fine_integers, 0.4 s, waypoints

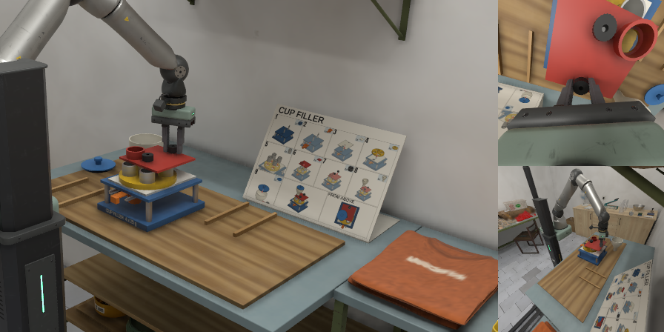R -21 -539 974, 0 0 -100, 91 42 0, 29. Base. Camera -1266 688 1590, 58 -73 -35, -77 -64 5
-2100,-53915,97417,-16907,-26466,-32,2860,0,0,0

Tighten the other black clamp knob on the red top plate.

-2065,-53905,97409,-27085,-15921,-39,0,-18,2,0
